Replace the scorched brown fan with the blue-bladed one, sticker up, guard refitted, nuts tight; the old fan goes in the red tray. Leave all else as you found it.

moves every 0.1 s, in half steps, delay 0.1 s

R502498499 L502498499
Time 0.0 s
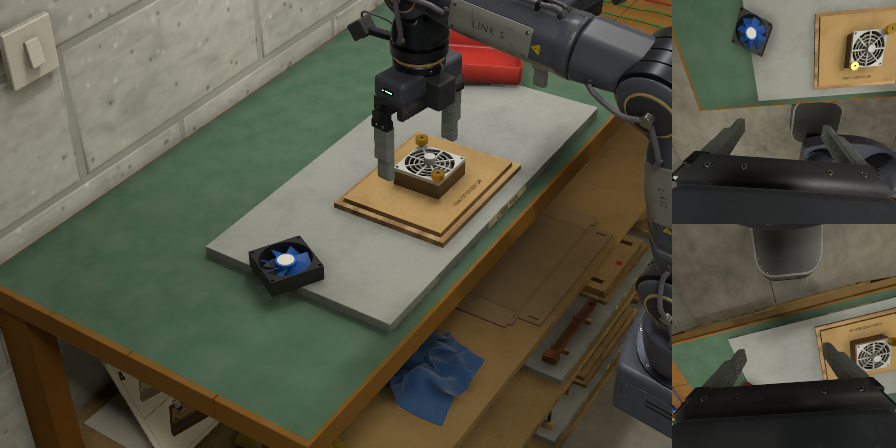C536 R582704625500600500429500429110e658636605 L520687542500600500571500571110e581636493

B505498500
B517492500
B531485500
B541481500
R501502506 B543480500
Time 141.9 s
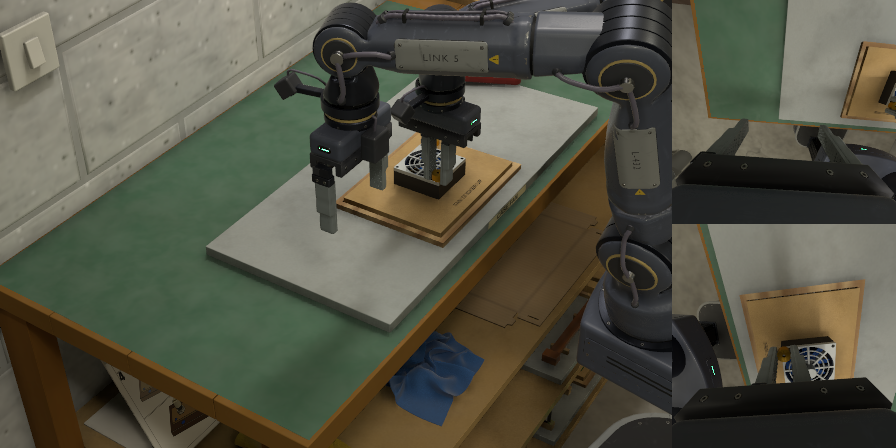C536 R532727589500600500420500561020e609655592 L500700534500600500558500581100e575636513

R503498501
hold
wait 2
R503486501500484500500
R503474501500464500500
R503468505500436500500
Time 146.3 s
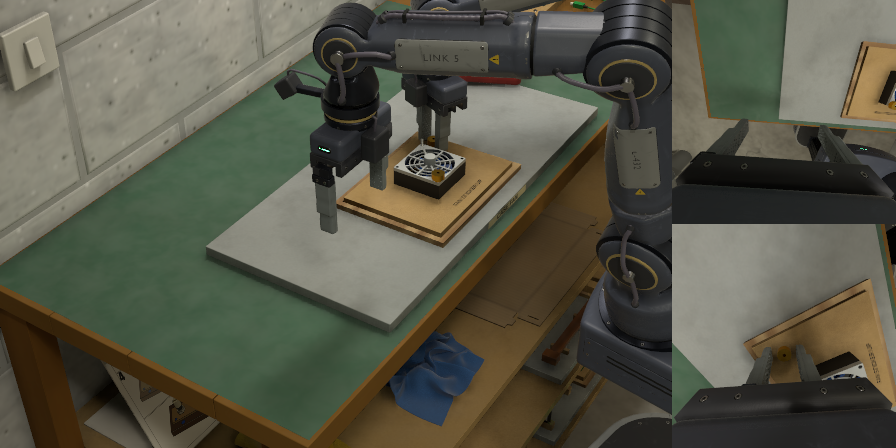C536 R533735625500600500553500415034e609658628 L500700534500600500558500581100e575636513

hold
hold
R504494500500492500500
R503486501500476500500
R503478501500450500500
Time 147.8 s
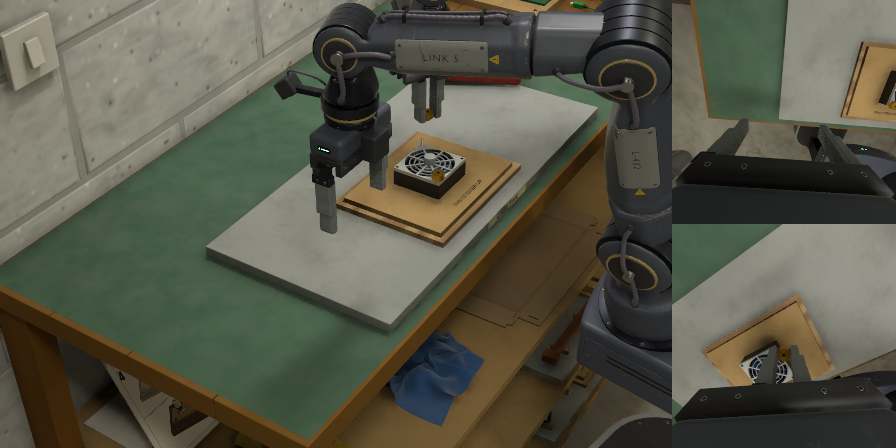C536 R530718618500600500582500558018e607661630 L500700534500600500558500581100e575636513

R496492484500436500500
R498494492498462501500
R500498496499482503500
hold
R502498499500498500500
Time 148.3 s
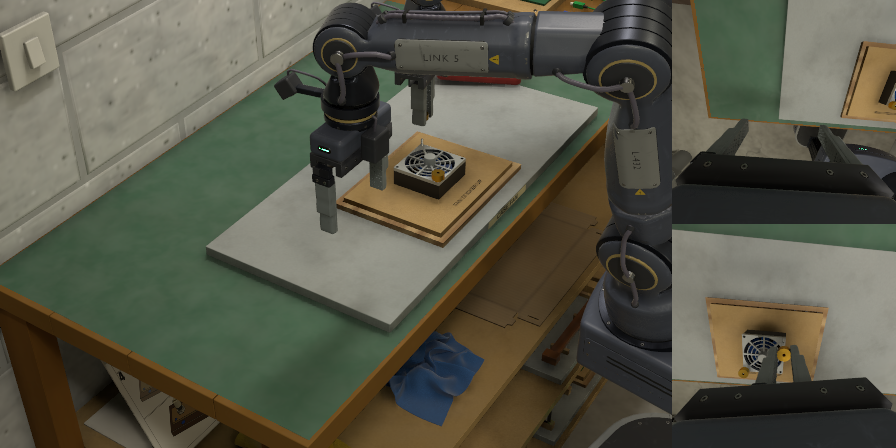C536 R528717614500600500543500590018e605663629 L500700534500600500558500581100e575636513

hold
hold
hold
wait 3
R504514500
R504528500
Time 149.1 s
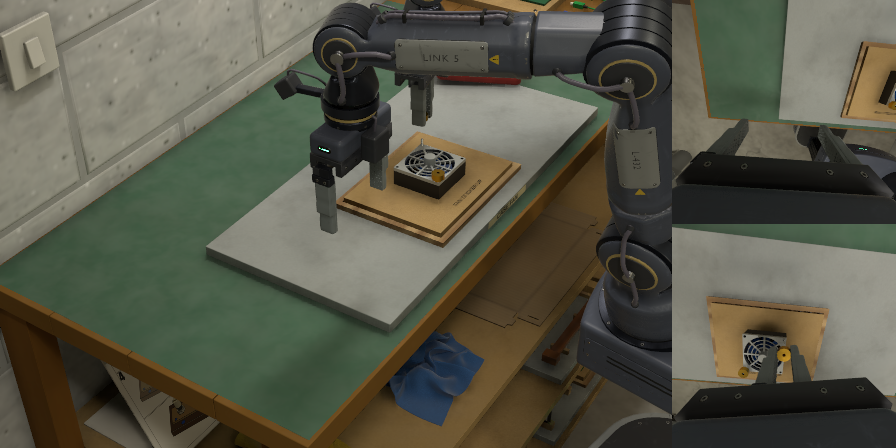C536 R527717614500600500542500591018e605664629 L500700534500600500558500581100e575636513

R504534500
R504530500
R504522500
R503516501
R502514499
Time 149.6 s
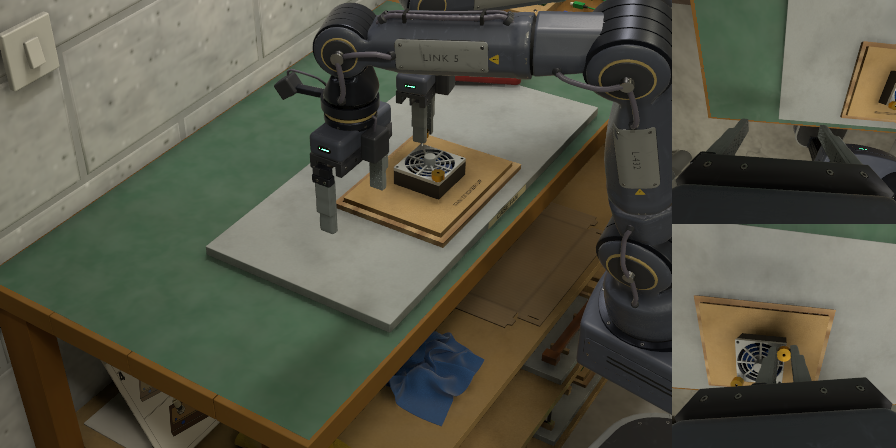C536 R528724614500600500542500591018e605664631 L500700534500600500558500581100e575636513

R502516499
R503510501
hold
hold
R504504500500546500500
R503504498500592500500
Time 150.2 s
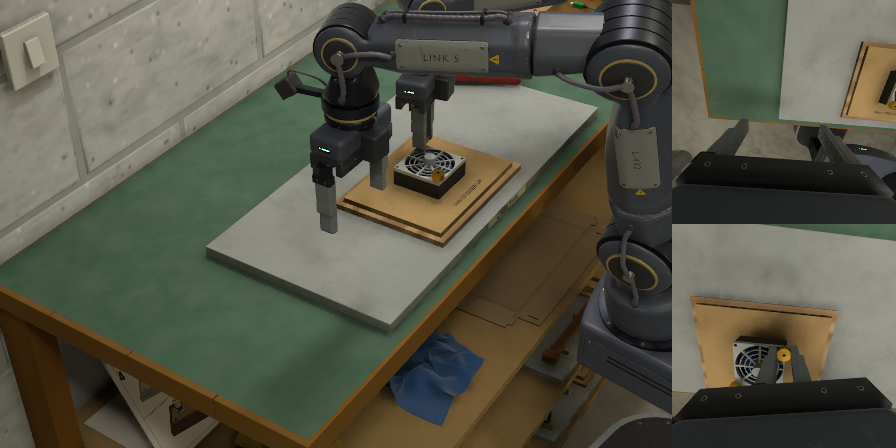C536 R528727614500600500542500591018e604665631 L500700534500600500558500581100e575636513

R503504498500616500500
R503504498500618500500
R502504499500618500500
R502504499500620500500
R502504499500620500500
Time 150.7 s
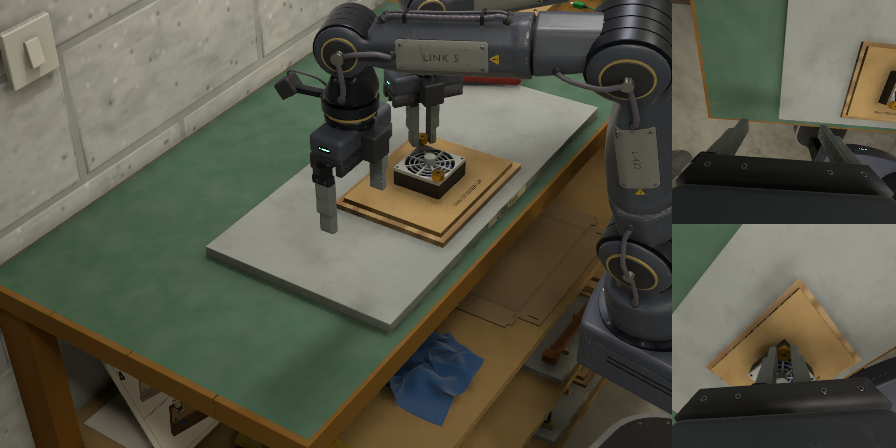C536 R528727614500600500598500521018e605662627 L500700534500600500558500581100e575636513

R502504499500620500500
R502504499500620500500
R502504499500618500500
R503504501500618500500
R503504501500618500500
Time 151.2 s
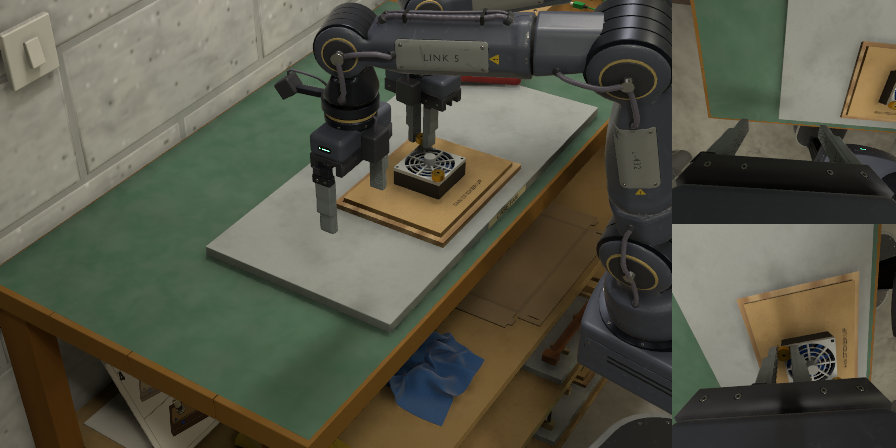C536 R527727614500600500566500425018e605660622 L500700534500600500558500581100e575636513

R503504501500618500500
R503504501500620500500
R503504501498620501500
R503504501500620500500
R503504501500618500500
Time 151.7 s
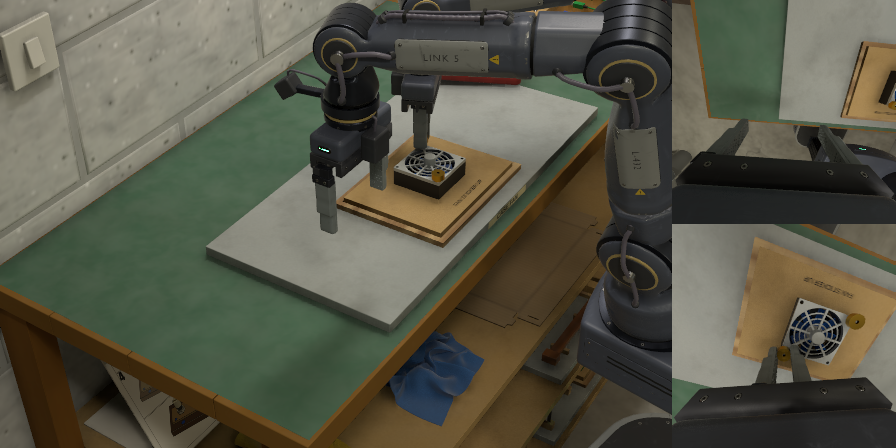C536 R527727614500600500468500405018e605658616 L500700534500600500558500581100e575636513

R503504501500618500500
R503504501500620500500
R503504501500620500500
R504504500500618500500
R504504500500618500500
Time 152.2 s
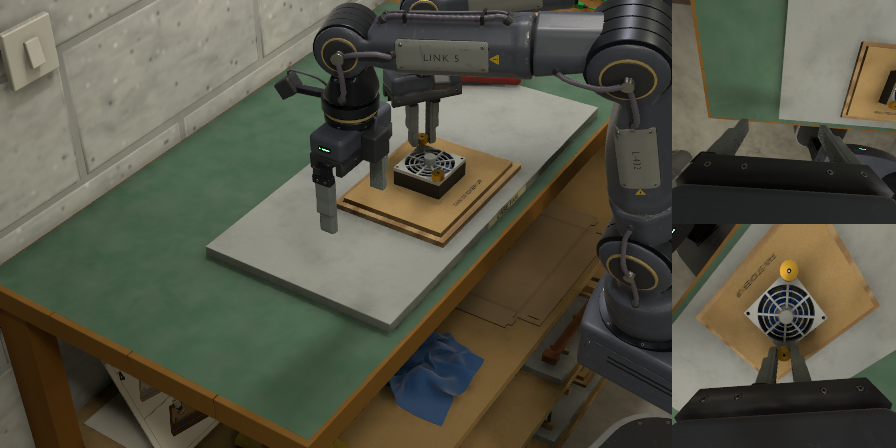C536 R527727614500600500402500480018e605658610 L500700534500600500558500581100e575636513

R504504500500620500500
R504504500500618500500
R504504500500620500500
R504504500500612500500
R504504500500572500500
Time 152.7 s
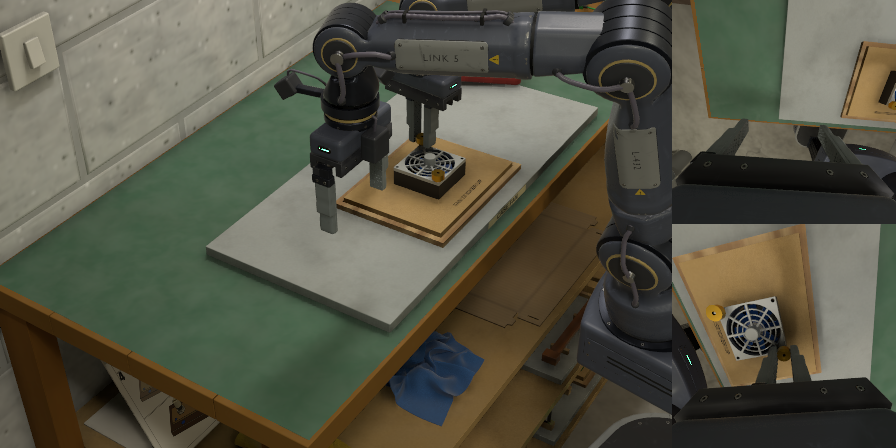C536 R528727614500600500433500575018e605658604 L500700534500600500558500581100e575636513

R504502500500530500500
hold
R504502500500502500500
hold
hold
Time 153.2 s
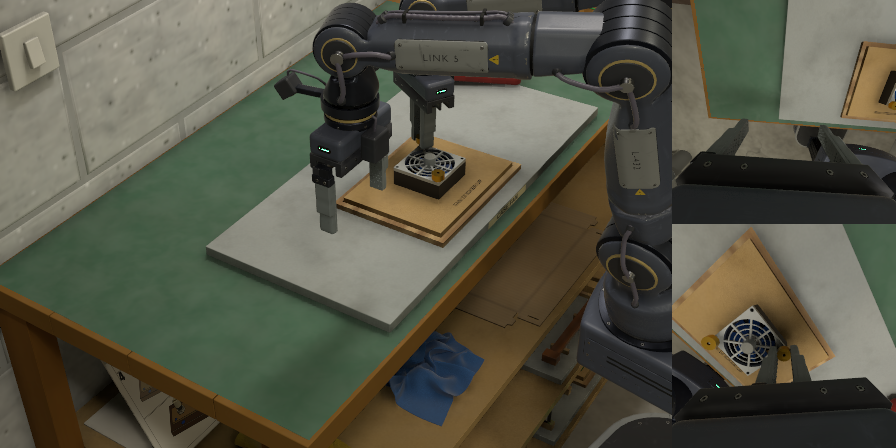C536 R528727614500600500460500592018e605658602 L500700534500600500558500581100e575636513

R504504500500500500510
hold
hold
R503502501
R502496499500492500500
R502496499500454500500
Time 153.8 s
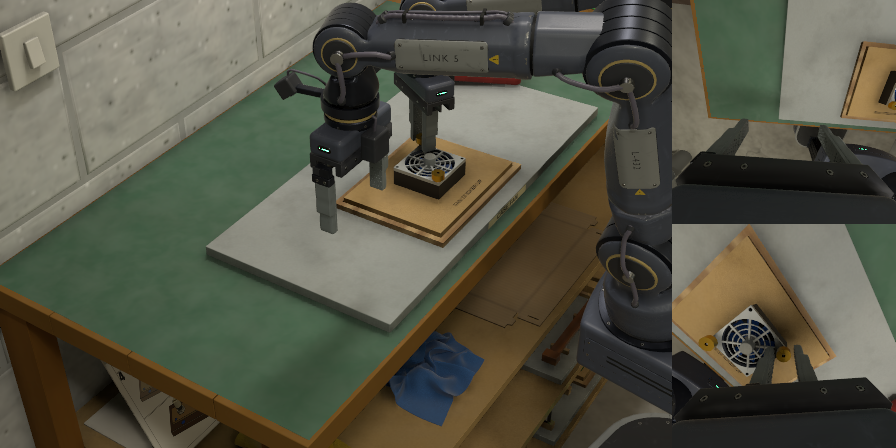C536 R528728615500600500461500592028e605658602 L500700534500600500558500581100e575636513

R502498499500410500500
R503498501501388502500
R503498501500382500500
R503498498500382500500
R502498499500382500500
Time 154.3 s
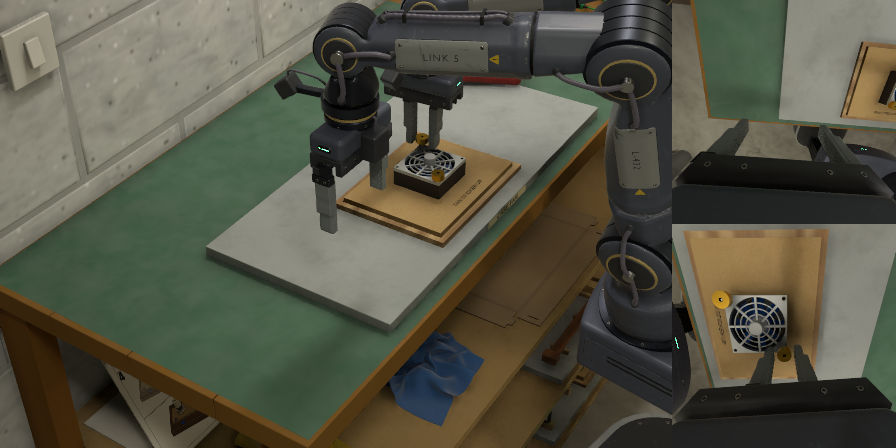C536 R528727614500600500409500542028e605657606 L500700534500600500558500581100e575636513

R503498501500382500500
R503498501500384500500
R503498501500382500500
R503498501500382500500
R502498499500384500500
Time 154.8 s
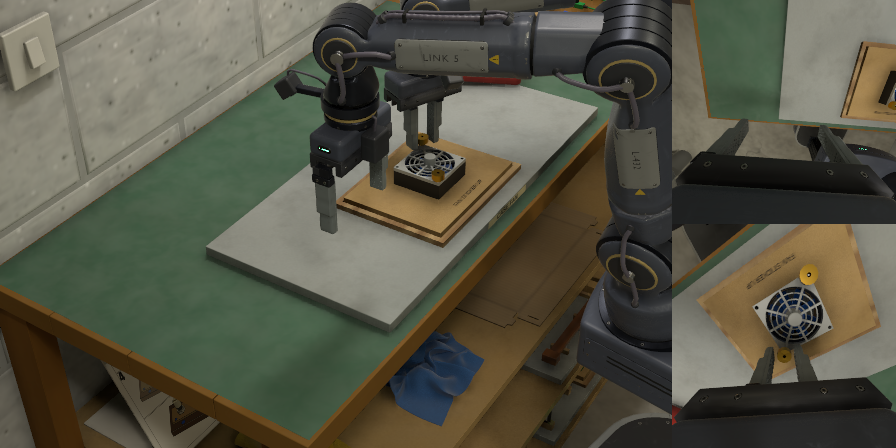C536 R528727614500600500418500442028e606658613 L500700534500600500558500581100e575636513

R503498498500382500500
R504498500500382500500
R503498501500382500500
R503498501500382500500
R502498499500380500500
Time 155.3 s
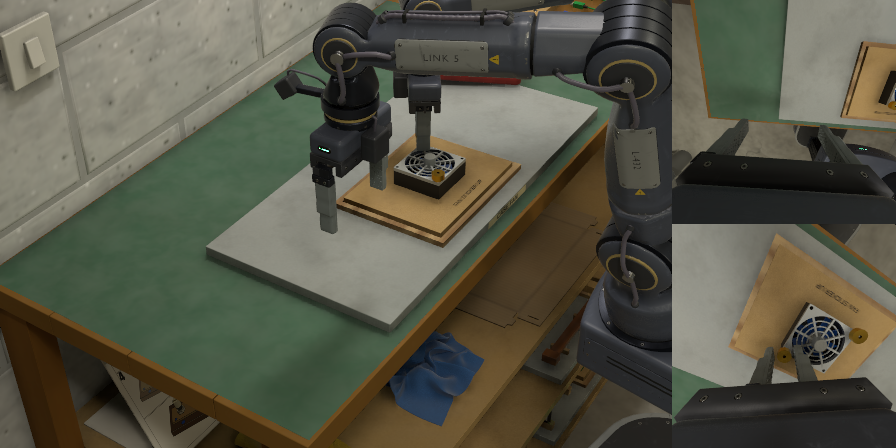C536 R528727614500600500508500400028e606659619 L500700534500600500558500581100e575636513

R503498501500380500500
R503500501500382500500
R503498501500384500500
R503498498500384500500
R502498499501382502500
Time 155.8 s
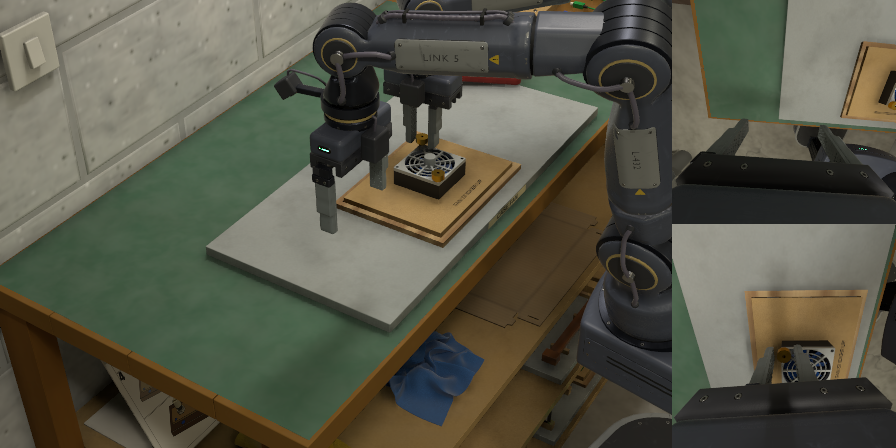C536 R528727614500600500590500457028e605661624 L500700534500600500558500581100e575636513

R503500501501382502500
R503498501500382500500
R503498501500382500500
R502498499500382500500
R503498498500390500500
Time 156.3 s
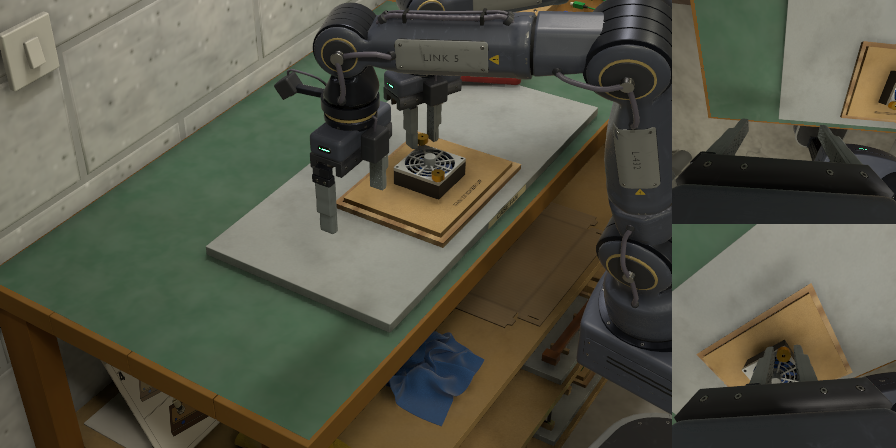C536 R528727614500600500582500557028e605664629 L500700534500600500558500581100e575636513

R503498501500428500500
R503498501
hold
hold
R503498498498500501472
hold
